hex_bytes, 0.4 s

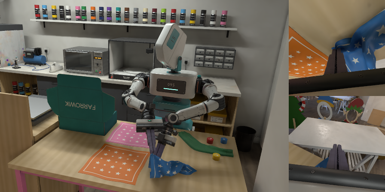R 59 556 909, 11 41 -91, -99 0 -12, 2. L 81 729 1063, -34 83 -44, 79 0 -61, 3. Base. Camera 747, 1 32 95, 100 -4 0

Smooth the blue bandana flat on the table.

81D8017D2800800800FFF7B88377447F980D7F4F62800800800
